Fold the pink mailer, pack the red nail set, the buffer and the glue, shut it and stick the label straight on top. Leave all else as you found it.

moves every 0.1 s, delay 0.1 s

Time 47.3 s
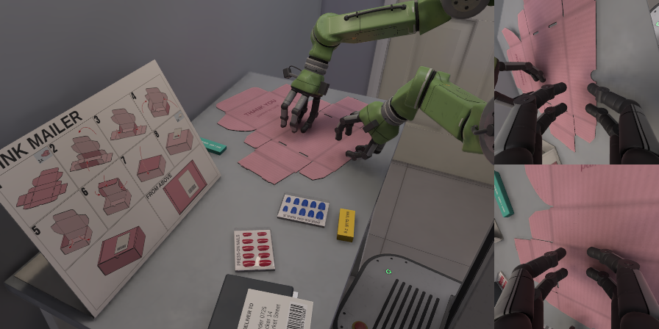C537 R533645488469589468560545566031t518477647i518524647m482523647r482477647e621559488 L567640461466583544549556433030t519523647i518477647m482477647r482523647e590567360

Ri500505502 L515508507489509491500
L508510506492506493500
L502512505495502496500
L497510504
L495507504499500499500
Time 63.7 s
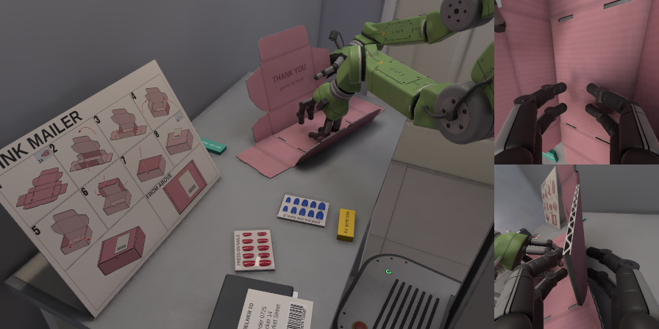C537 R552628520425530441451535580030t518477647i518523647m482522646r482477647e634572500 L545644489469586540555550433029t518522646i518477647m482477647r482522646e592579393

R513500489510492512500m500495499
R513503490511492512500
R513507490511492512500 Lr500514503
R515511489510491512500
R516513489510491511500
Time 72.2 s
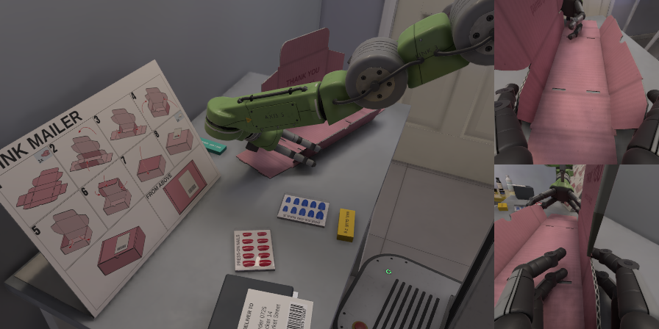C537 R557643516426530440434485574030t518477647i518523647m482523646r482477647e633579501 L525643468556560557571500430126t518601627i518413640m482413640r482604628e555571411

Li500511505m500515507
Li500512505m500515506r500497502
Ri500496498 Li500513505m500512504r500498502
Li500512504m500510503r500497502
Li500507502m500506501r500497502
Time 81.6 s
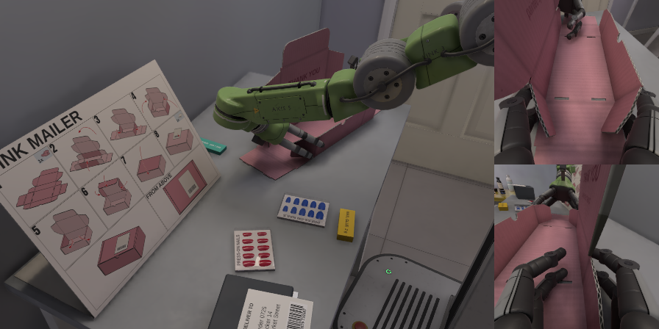C537 R557643516426530440434485573030t518477647i518523647m482523646r482477647e633578501 L528643472555564554570500429126t518587640i518433649m482441647r482572645e559572412

Lt500489506
Rr500500501 Lt500489506r500499499
Lt500492504
hold
Lt500505497i500501500m500501500r500492503
Lt500515491i500501500m500501500r500485504
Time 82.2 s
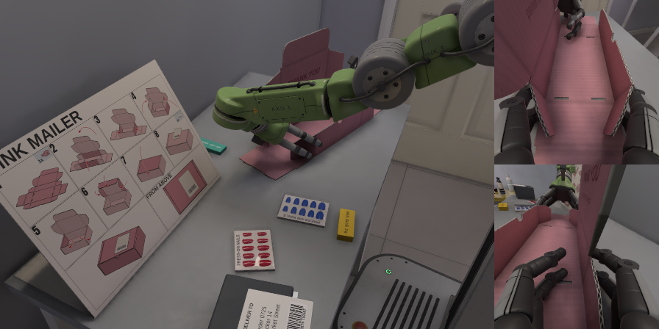C537 R557643516426530440434485573030t518477647i518523647m482523646r482477647e633578501 L528643472555564554570500429126t518580644i518432649m482441647r482571644e559572412

Lt500517488
Lt500511492i500500501r500485503
Ri500498499 Lt500500501r500485503
Lt500494505i500501501r500485503
Lr500485503
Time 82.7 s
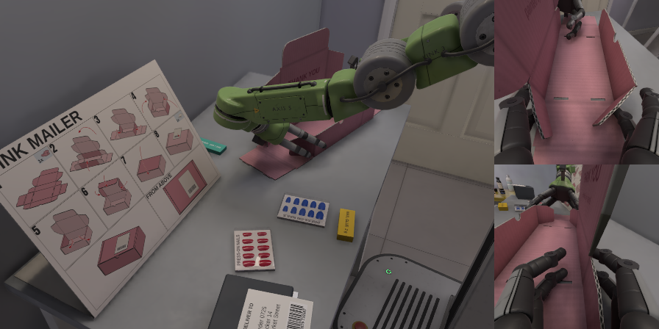C537 R557643516426530440434485574030t518477647i518523647m482523646r482477647e633578501 L529643472555564554570500429126t518595636i518430649m482439646r482563646e559572412

hold
hold
hold
hold
hold
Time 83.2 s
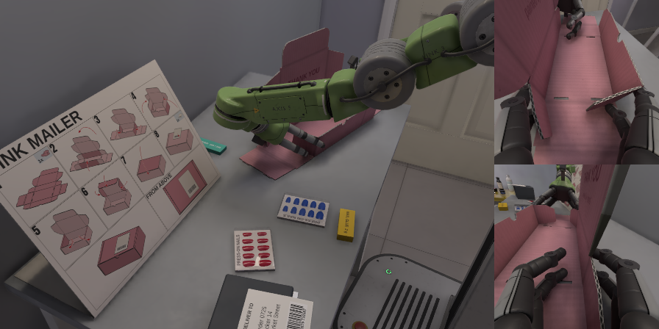C537 R557643516426530440434485573030t518477647i518523647m482523646r482477647e633578501 L529643472555564554570500429126t518590639i518430649m482439646r482556648e559572412

L499504503
L499507503
L500510502t500499501
Ri500497499 L500512501t500497501r500492501
Rr500499501 L501512501t500496502
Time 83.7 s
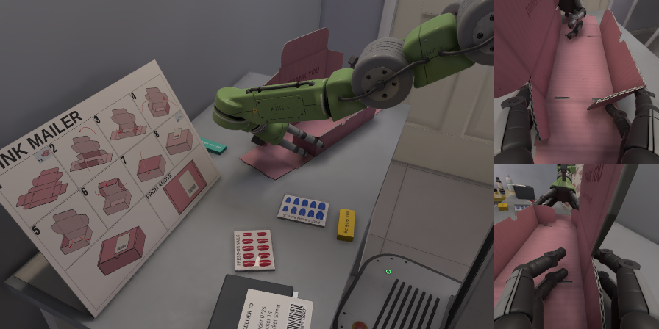C537 R557643516426530440434485574031t518477647i518524647m482523646r482478647e633578501 L528644472555564554571499429126t518591638i518432649m482439646r482557647e557572413

Ri500496499
Lt500494504
Ri500495499r500498501 Lt500491506
hold
R499511499500501498500 L502508500
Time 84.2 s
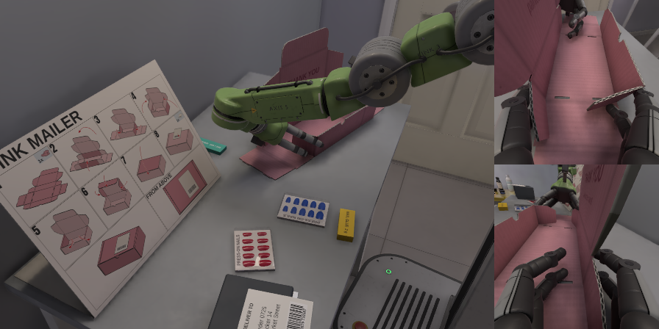C537 R557643516426529440434485574031t518477647i518524647m482523646r482478646e633579501 L528644472556564553571497429126t518587641i518432649m482439646r482557647e557572413

R499512500498501496500i500495499 L502504500
R499512500497502495500i500495499 L502501500
R499512499497502495500 L501499501t500506496
Ri500498500 L500498502t500511492i500503501r500496501
R501511497501500499500i500502500 Lt501516488
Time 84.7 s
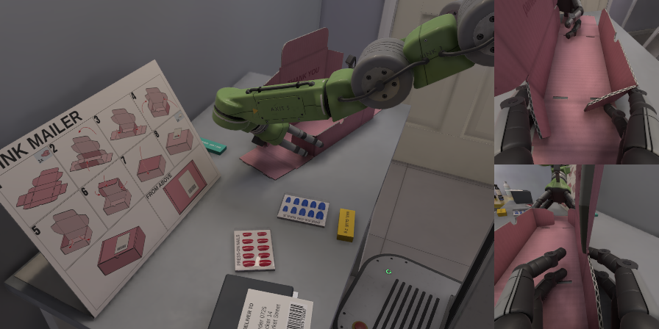C537 R556644517426530440436494576026t518477647i518520646m482523646r482476646e633578502 L529644471555564553570498429126t518587641i518430648m482438646r482554648e559572412

R501511497i500503501 Lt500504497
L500500502t500496502
Ri500502500r500500502 Lt500493505
Ri500501500 Lt500493505m500515502
Rr500501502 Lt500492505
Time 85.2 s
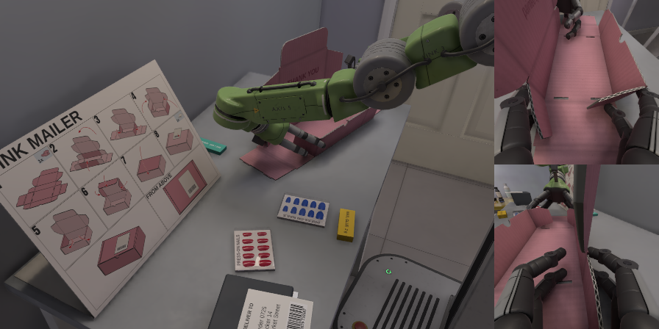C537 R556644517426530440436495576029t518477647i518522647m482523646r482476646e633578502 L529643471555564553570499429126t518592637i518430648m482438646r482554648e559572412

Lt500489507i500504501
Lt500489507i500505502m501509501r501496500
Lt500489506m501507501r502496500
Lt500491505m501506501r502497500
Lt500496502i499503501m502506501r502499500
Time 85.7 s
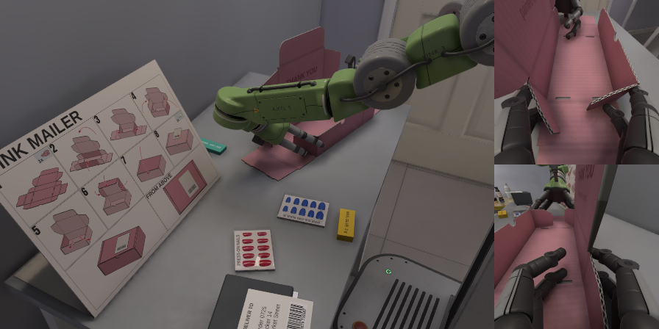C537 R557644517426530440435495576029t518477647i518523647m482523646r482476647e633578502 L529643471555564553570500429126t518583643i518432649m482444647r482552648e559572412

Rr500501501
hold
hold
Lt500511492m500513501r500498500
Lt500516489r500496500
Lt500516489r500495500
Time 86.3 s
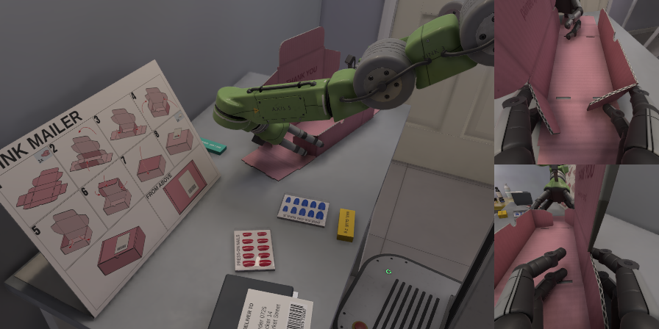C537 R557644517426530440435495576030t518477647i518523647m482523646r482476647e633578502 L528643471555564554570500429126t518592637i518432650m482447648r482552648e559572412

Rr500502501 Lt500501499i500503501m500509500r500494500
Lt500493505m501508500r501495500
Lt500490507m501507501r501497500
hold
hold
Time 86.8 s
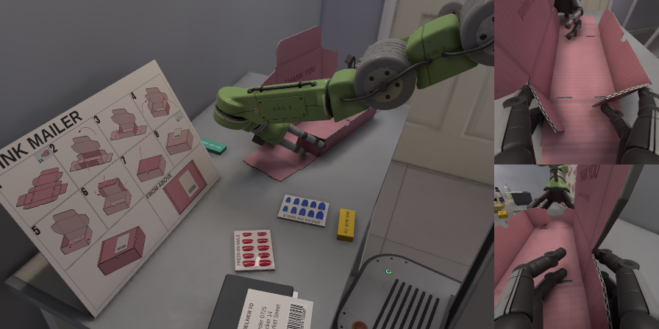C537 R557644517426530439435495576030t518477647i518523647m482523646r482476647e633578502 L529643471555564554570500429126t518594636i518433650m482448648r482549648e559572412

Rr500503501
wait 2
L500505502
L500509502
L501512502t500494504
L502514501t500491505
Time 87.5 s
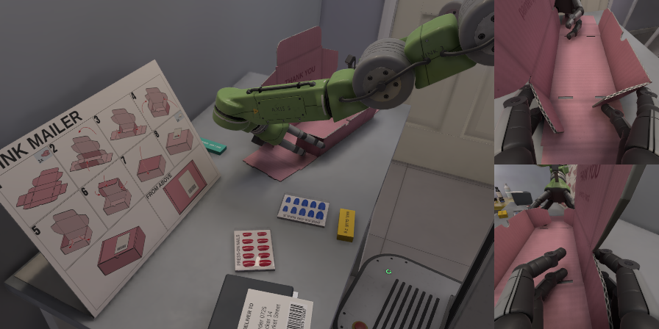C537 R557644517426530440435495576031t518477647i518524647m482523646r482477647e633578502 L528644472555564554570500429126t518594636i518434650m482449648r482550647e558572412

Ri500498499 L502515501t500489507
Lt501487508
Ri500497499 L503514500t501488507
Ri500496499 Lt501488508
hold
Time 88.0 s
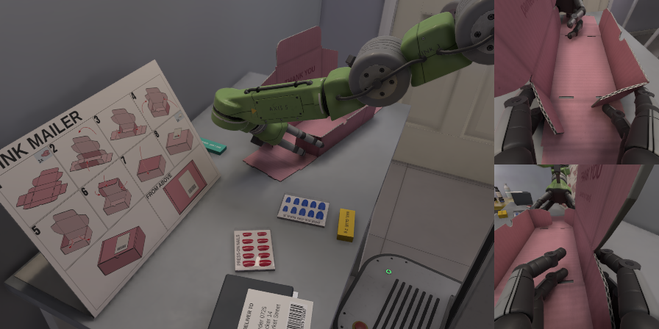C537 R557644516426530440436494576032t518477647i518525647m482523646r482478647e633578502 L528644472556564554570498429126t518590639i518435650m482450648r482551647e557572413

Rr500501500
R499510498t500497500i500498499m500503500r500498500
R498504498504497501500t500492500i500505499m500509500r500491500
R499498499506494503500t500487500i500512499m500514500r500483500
R503490505506493504500t500484500i500519499m500517500r500473500
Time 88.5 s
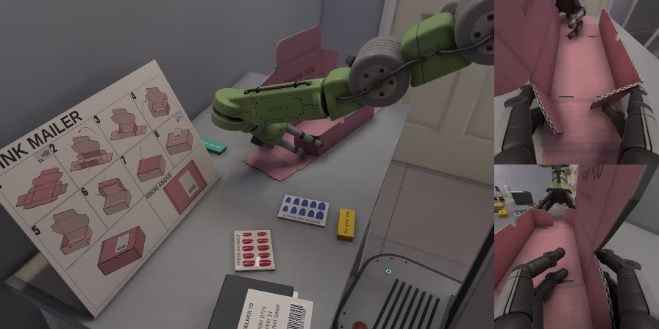C537 R557643516427530438434492574040t518472647i518528646m482528647r482477646e633578502 L528644472556563554570498429126t518588641i518435650m482451648r482552647e557572413

R509484512506493505500t500482500i500524499m500518500r500468499
R519487521t500482500i500523499m500519500r500478499
R528494528502498501500t500482500i500518500m500519500r500485500 Lt501504496
R529498528501499498500t500482500i500515501m500519500r500488501 Lt501503496
R527499523502500495500t500483500i500514501m500518500r500487501 Lt501503496
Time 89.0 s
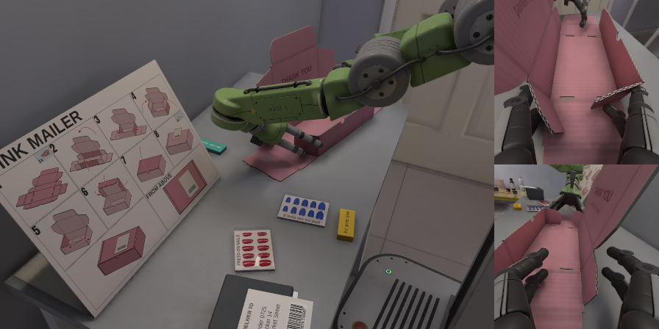C537 R568638526431531435429483568098t518444647i518558646m482555647r482441646e635575508 L528644472555564554571498429126t518590639i518434650m482452648r482553647e557572413

R521500512505500490500t500486500i500513501m500516500r500487500 Lt501501497
R515499501507500486500 Lt500498501
R512499495508501485500t500495500i500504500 Lt500491507
R511499493509501484500e508501472
R511500494509500484500
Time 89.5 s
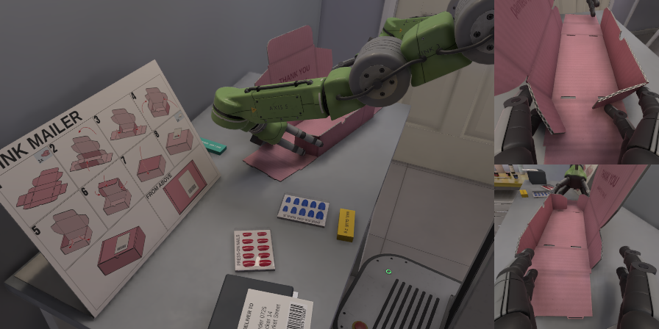C537 R579638529439552440427491568126t518426647i518574647m482574647r482426647e639574498 L527644473555564554571499429126t519591637i518434650m482453648r482554646e557572413

R510500495509500484500 Lt499491506
R508500496507501487500 Lt499489507
R505500497504501491500 Lt499488507
R502501498502500496500
Lt500491505
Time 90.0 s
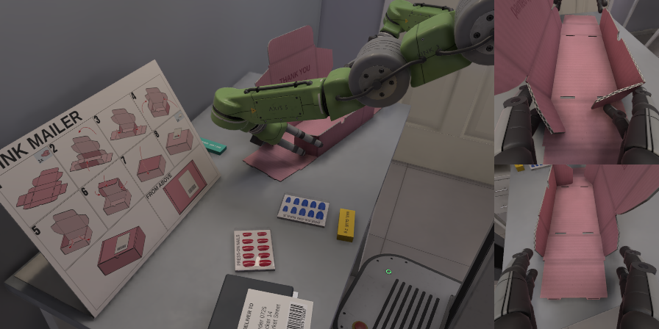C537 R584638527452572449427500568126t518425647i518574647m482574647r482426647e641573490 L528644472555564554571498429126t518589640i518434650m482452648r482553647e557572413

hold
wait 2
R498500500
R497501500
R496501500
hold
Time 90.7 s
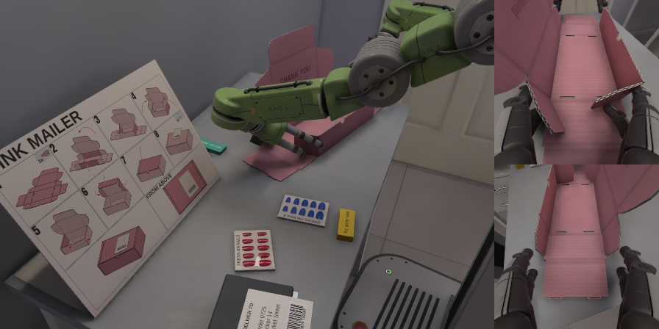C537 R584638527453572449426500568126t518425647i518574647m482574647r482426647e641573490 L528644472555564554571498429126t518589640i518434650m482452648r482553647e557572413

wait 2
Rt500499499i500502499m500502499r500498499
Rt500492495i500509495m500509495r500491496
Rt500482488i500519489m500519489r500481489
Rt500477483i500524484m500524484r500476484
Rt500481485i500520486m500520486r500480486
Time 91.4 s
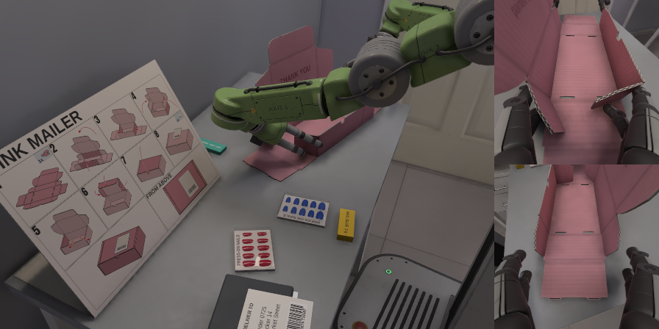C537 R584638527453572449426500568126t518409636i518590638m482590638r482410638e641573490 L528644472555564554571498429126t518589640i518434650m482452648r482553647e557572413

Rt500490491
hold
Rm500502498
Rr500499499
R498501498500500499500i500501499 L504514498500500503500
R496502494501501499500 L505514499499500504500
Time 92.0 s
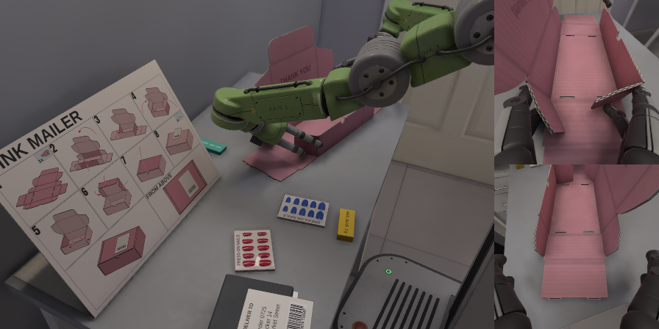C537 R584638526453572449426500568126t518399627i518601629m482602629r482398629e641573490 L528644472555564553571498429126t518589640i518434650m482452648r482553647e557572412

R492504489502501498500 L505514499497500506500
R489507484502501498500 L505514500495500508500
R488507484 L506514500494500508500
R490506488500501499500 L506514500495500507500
R493504494 Lt501500499
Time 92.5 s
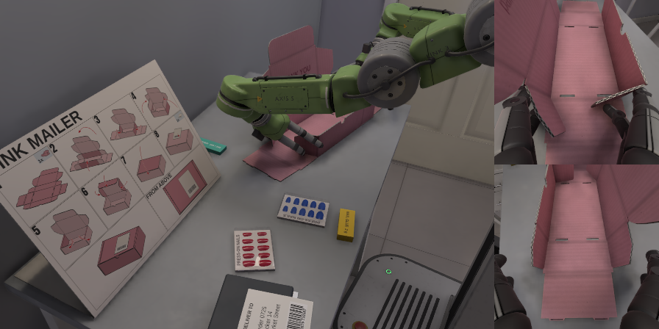C537 R579641519454574451428500569126t518399627i518601629m482602629r482398628e643574485 L528644472549574546570499429126t518590639i518432649m482452648r482552647e562572412

L506514500499499503500t502502498
L506514500500499502500t503503497
Lt503500500
R499501500 Lt502494505
Lt500490507i500496498
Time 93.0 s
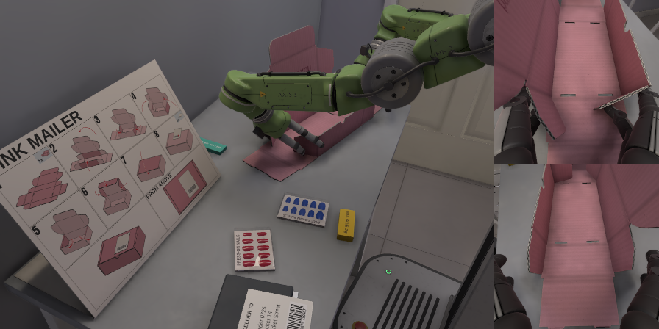C537 R578642519454574451428500569126t518399627i518601629m482602629r482398628e643574485 L527644473547576545570499429126t520593636i518433650m482453648r482554646e563572412

Lt499487508i500497498
Lt498486509i500497498
Lt497488507
Lt497490506i500499499
Lt499493504i500499499
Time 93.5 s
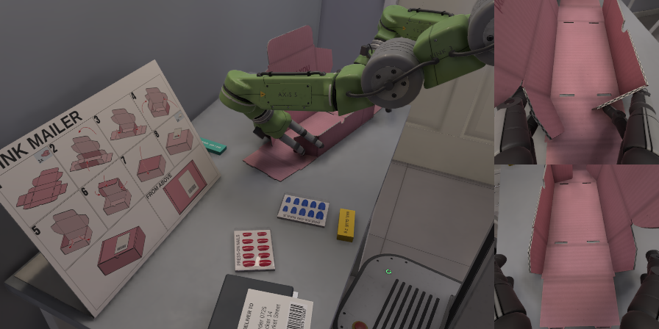C537 R578642519454574452428500569126t518399627i518601629m482602629r482398628e643574485 L528644472548576545570499428126t517590639i518429647m482451648r482552646e563572412

Lt500494503i500498499
hold
hold
hold
Lt500509494i500499500
Lt500511492i500499499
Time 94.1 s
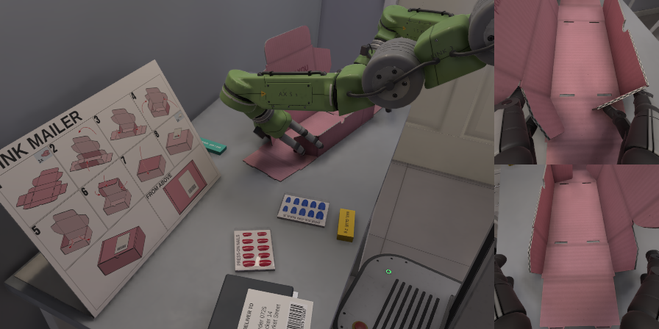C537 R578642519454574452428500569126t518399627i518601629m482602629r482398628e643574485 L528644472547576545570499429126t517590639i518426646m482451648r482552646e563572412

Lt500511491i500498498
Lt500504496
Lt500498501i500498498
Lt500495504
hold
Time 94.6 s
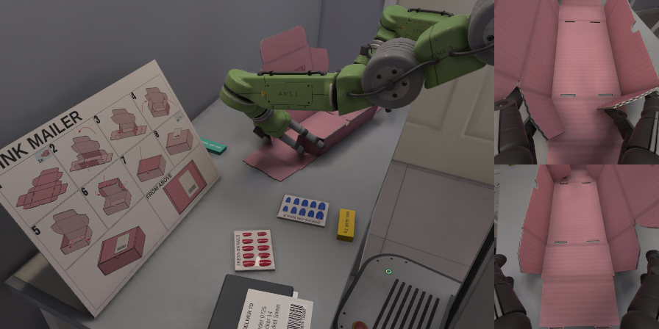C537 R578642519454574451428500569126t518399627i518601629m482602629r482398628e643574485 L528644473547576545570499429126t517600631i518424644m482453648r482554646e563572412

Lt500496504
Lt500493506i500499499
Lt500489508i500498498
Lt501486510
Lt501486509i500498498
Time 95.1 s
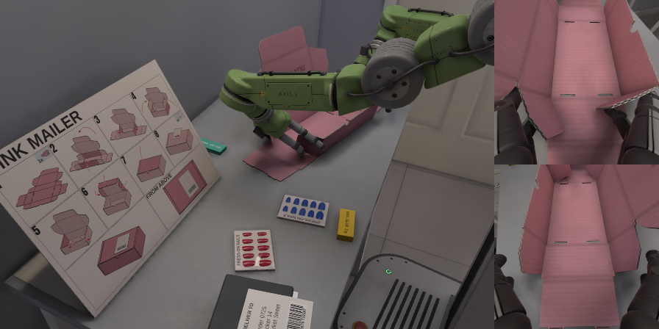C537 R578642519454574451428500569126t518399627i518601629m482602629r482398628e643574485 L528644473547576545570499429126t516597634i518423643m482452648r482553646e563572412

Li500498498
Lt502490506i500515505
Lt502495502
Lt503499500
Lt503503498
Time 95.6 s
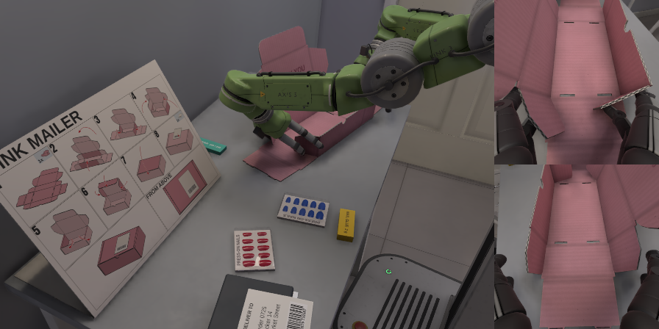C537 R578642519454574451428500569126t518399627i518601629m482602629r482398628e643574485 L528644473548575545570499429126t517592637i518432645m482452648r482553646e563572412

Lt502504498
Lt501500501
Lt499496503
hold
hold
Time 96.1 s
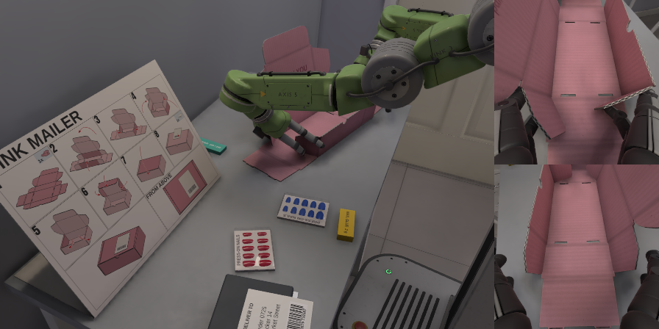C537 R578642519454574451428500569126t518399627i518601629m482602629r482398628e643574485 L527644473547576545570499429126t517595635i518434646m482453648r482554646e563572412

hold
Lt499501499i500508501
Lt499502498i500513502
Lt498503498
Lt499500500
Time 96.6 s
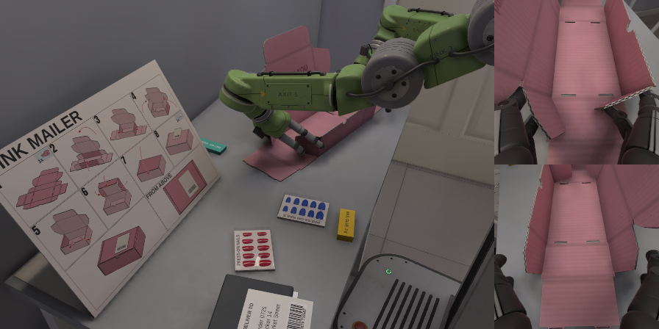C537 R578642519454574451428500569126t518399627i518601629m482602629r482398628e643574485 L527644473547576546570499429126t516597634i518436646m482454648r482555646e563572412

hold
L507514498t501498502
Lt502496502
hold
hold
Lt501499502
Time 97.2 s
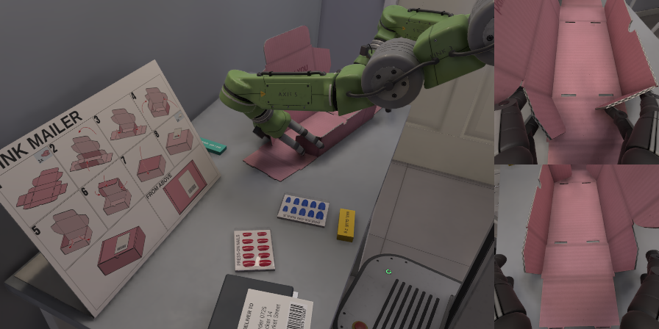C537 R578642519454574451428500569126t518399627i518601629m482602629r482398628e643574485 L527644473547576546570499429126t517596634i518437646m482454648r482555646e563572412

Lt501495505
R498500499t500506504i500493504m500493504r500507504 Lt501491507
R497500498500500501500t500511509i500488508m500487508r500513508 Lt501488509
R497501498499500501500t500512509i500487508m500487508r500513508 Lt501493505
R497501498t500512509i500488508m500488508r500512508 Lt501499500
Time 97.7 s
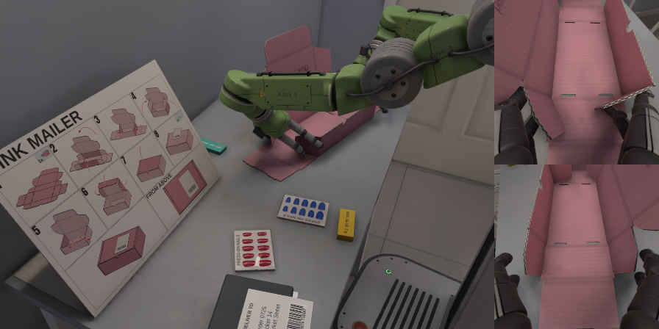C537 R578642518453574451428500569126t518409635i518591636m482591636r482408635e643574484 L527644473548575545570499429126t516593637i518437646m482453648r482554646e563572412

Rt500511508i500501499m500488508r500511508
Rt500509507i500505496m500488508r500512508 Lt500503497
Rt500509506m500489507r500512507 Lt500504497
Rt500509504m500488504r500513504 Lt500504497
Rt500509503m500502499r500512502 Lt500499500
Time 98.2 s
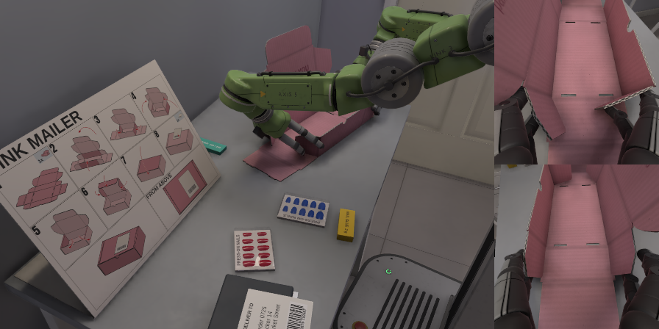C537 R577642518453573451428500569126t518423645i518593634m482576646r482425646e643574484 L527644473547576546570499429126t517598633i518438646m482454648r482555646e563572412

Rt500495497r500510501 Lt500499501
Rr500511500 Lt500498502
Rt500494498i500498502m500499501r500502501
Rt500509503i500485508m500481506r500516503
Rt500522507i500470513m500464509r500532503
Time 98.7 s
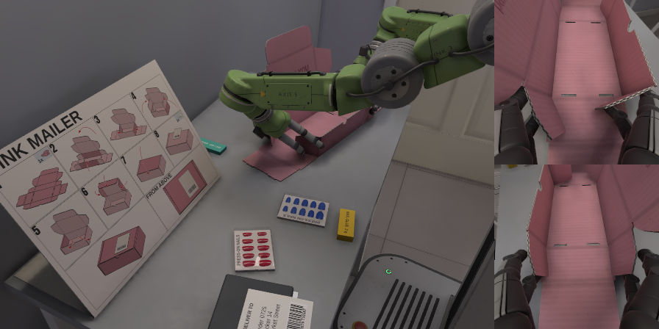C537 R577642518453573451428500569126t518422644i518590636m482576645r482437647e643574485 L527644473547576546570499429126t517597634i518438646m482454648r482555646e563572412

Rt500529507i500460513m500454507r500544500
Ri500468508m500464503r500535498
Rt500525500i500462506m500466494r500530490
Rt500528495i500463502m500470487r500527486
Rt500532491i500466496m500476487r500521488
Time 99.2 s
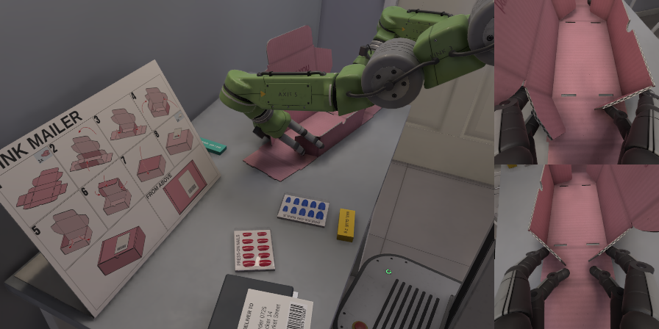C537 R577642518453573451428500569065t518460649i518541651m482519647r482489641e643574485 L527644473547576546570499429126t517596635i518438646m482454648r482555646e563572412

Rt500517494i500480494m500493494r500507497
Rt500517495i500481491m500495498r500496504
Rt500507499m500501501r500491506
Rt500498501i500502499m500510503r500483506
Rt500488503i500514503m500518505r500480505
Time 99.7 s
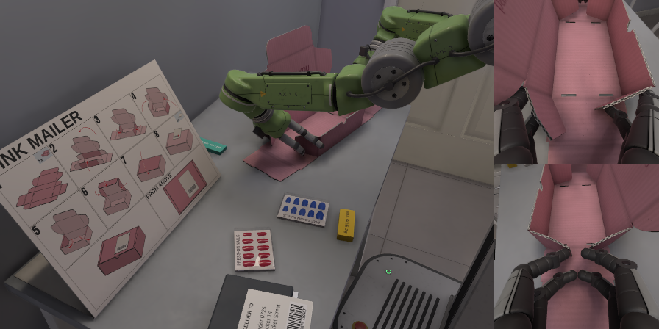C537 R577642518453573451428500569015t518482643i518513641m482511641r482489642e643574485 L527644473547576546570499429126t517596635i518438646m482454648r482555646e563572412

Rt500487503i500516504m500517504r500483504
hold
Rt500497501
R497501500500500500500i500511503r500498500
Rt500509500i500512503m500490500r500511500
